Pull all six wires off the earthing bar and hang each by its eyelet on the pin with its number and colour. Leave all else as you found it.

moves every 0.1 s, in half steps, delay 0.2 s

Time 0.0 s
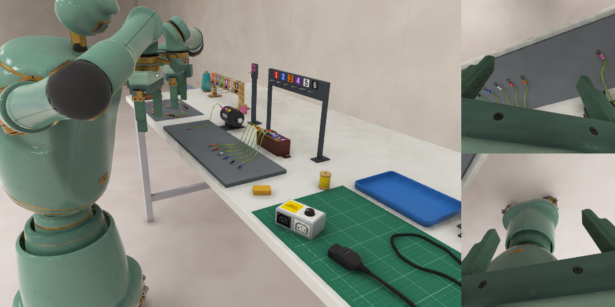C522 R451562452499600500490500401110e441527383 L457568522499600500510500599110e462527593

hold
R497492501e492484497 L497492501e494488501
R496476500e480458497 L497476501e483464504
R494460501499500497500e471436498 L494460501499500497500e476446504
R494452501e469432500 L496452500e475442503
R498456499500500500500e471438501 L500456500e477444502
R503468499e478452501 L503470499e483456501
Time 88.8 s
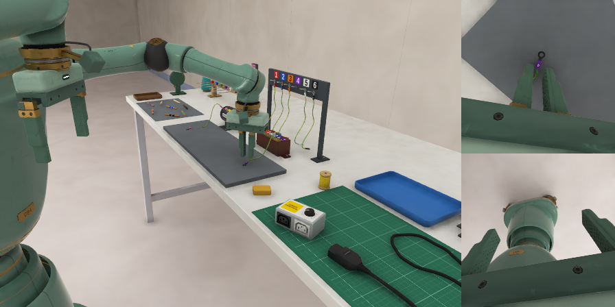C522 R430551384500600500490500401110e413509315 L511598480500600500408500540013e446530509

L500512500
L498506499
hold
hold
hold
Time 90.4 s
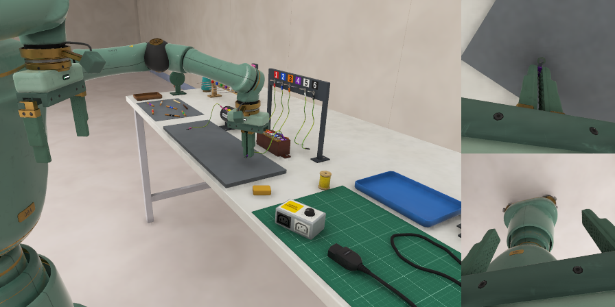C522 R431551384500600500490500401110e413509315 L513591481505600503423502563004e445525511

L514406534521604492500
L516412543526604492500
L522420556533602492500
L534428570540598489500
L545436582543594487500
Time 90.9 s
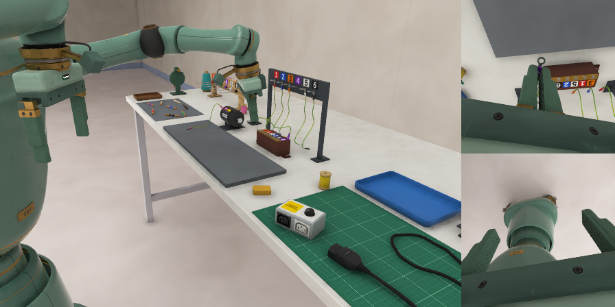C522 R430551384500600500490500401110e412509315 L517567490521597510503489599004e441518517

L551446577550592488500
L552456560557592488500e492500516
L547466541566590489500
L540472530571586488500
L533478523577580489500
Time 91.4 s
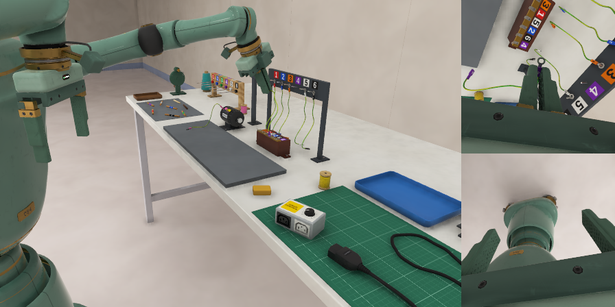C522 R431551384500600500490500401110e413509315 L530552508545586524570450550004e439518522

L528482520585572489500
L525488513591564486500
L522490506595554483500e487512525
L521492504600544479500e493510515
L522492502604532477500
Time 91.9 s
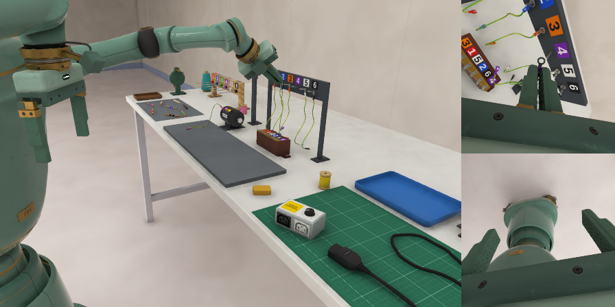C522 R430551384500600500490500401110e413509315 L538548513574555540568442455004e435522529

L522496502598522474500
L520498498588512472500
L518504502569502472500
L515514507547498470500
L510524511525500478500
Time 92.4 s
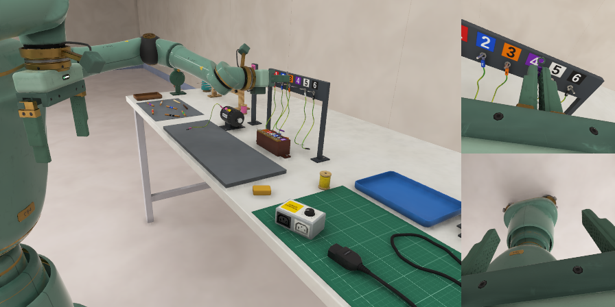C522 R431551384500600500490500401110e413509315 L544547514589499546546492412004e438529527

L504534509506502494500
L501536510491500515500
L499536509479498538500e491472511
L500526504480500540500e492464509
L497512501488500523500
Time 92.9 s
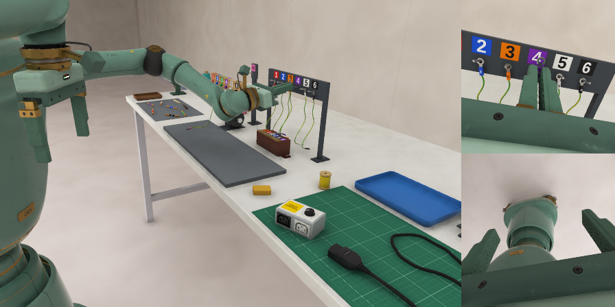C522 R431551384500600500490500401110e413509315 L546554516588491546546500411004e439532526

hold
L500498500
hold
hold
hold
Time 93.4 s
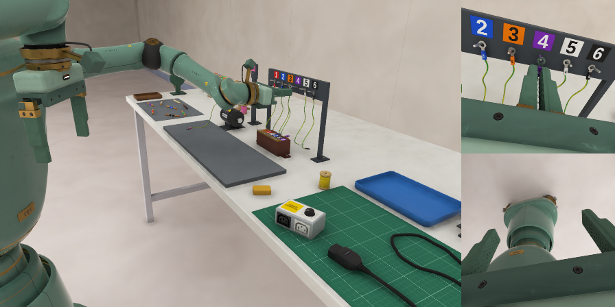C522 R431551384500600500490500401110e413509315 L546557517589507546546500411004e438529527

hold
L497496501
hold
hold
hold
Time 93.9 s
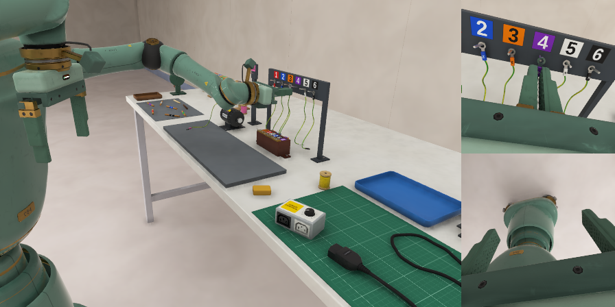C522 R431551384500600500490500401110e412509315 L546557517589507546546500411004e438529527

hold
L502502501
L506506501
L510506504
L509504505
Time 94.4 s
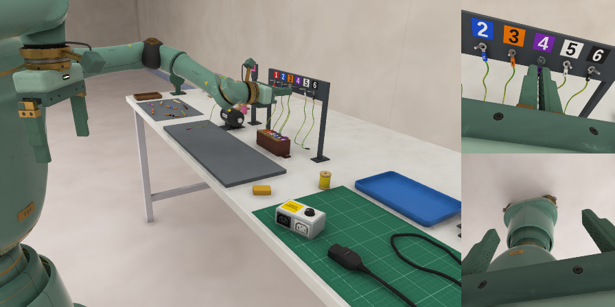C522 R430550384500600500490500401110e412509315 L546557517588507546546500411004e439530526

L511502509
L514502508
L516502508
L513502506
L507500504
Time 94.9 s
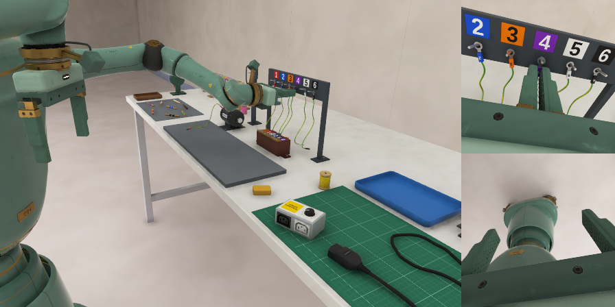C522 R430551384500600500490500401110e413509315 L550558519588507546546500411004e440531524

hold
hold
hold
L499498502500500500513
hold
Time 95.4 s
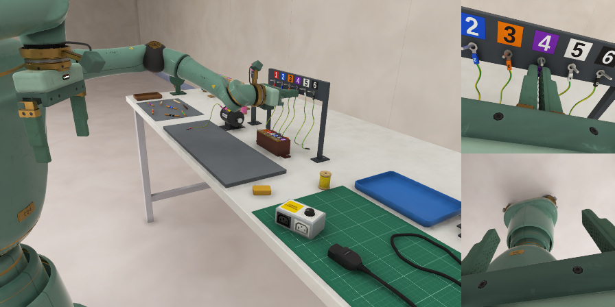C522 R430551384500600500490500401110e413509315 L551559519589507546546500411004e441531523

hold
L498498499
L497498498
L484496492
L468490487
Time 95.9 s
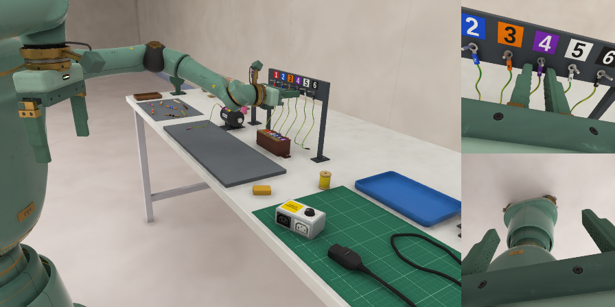C522 R430551384500600500490500401110e412509315 L551559519589507546546500411017e441531523

L446484476498500503500
L429480470496500507540
L420476469493500512540e471472539
L423474473492498514540e473472533
L440480479494498513540e478478524
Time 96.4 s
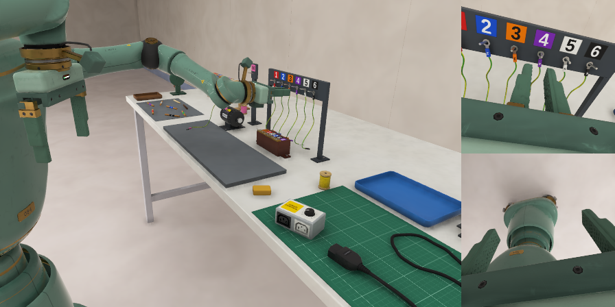C522 R431551384500600500490500401110e413509315 L539556514588511545546500411041e434527532

L461488487496500510540
L480494495497500505515
hold
hold
hold
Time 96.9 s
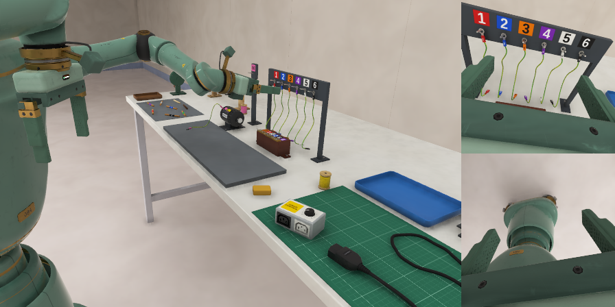C522 R430550384500600500490500401110e413509315 L527552510587520545546500411110e431524536

hold
hold
hold
hold
hold
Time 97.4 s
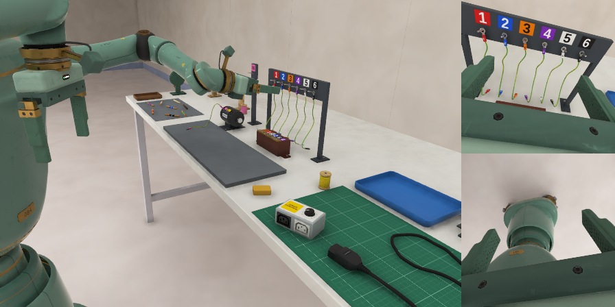C522 R430551384500600500490500401110e413509315 L527552510587521545546500411110e431524536

hold
hold
hold
hold
hold
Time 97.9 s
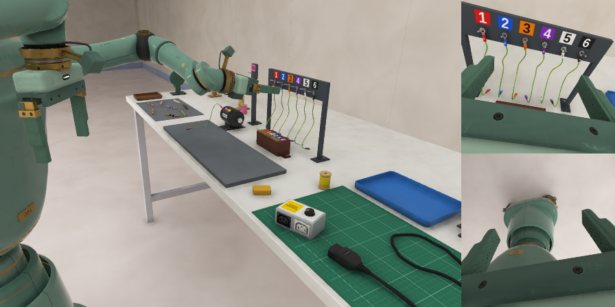C522 R430551384500600500490500401110e413509315 L527552510587521545546500411110e431524536

done
